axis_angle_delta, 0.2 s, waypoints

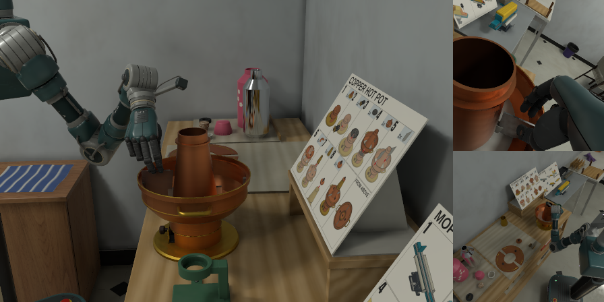R 263 -527 208, 12 -12 -98, -56 -83 3, 18, tips 15 30 124, 23 63 125, 6 63 125, -10 40 64, -22 40 58. Base. Camera -171 -1500 623, 51 79 -34, 84 -55 -1

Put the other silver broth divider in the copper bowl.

position: 1.0 1.9 2.9; rotation: 0.11 0.03 0.99 5.0; gripper: 1.8; thumb: 0.0 0.0 0.0; index: 0.0 0.0 0.0; middle: 0.0 0.0 0.0; ring: 0.0 0.0 0.1; little: 0.0 0.0 0.0
base: 0.0 0.0 0.0
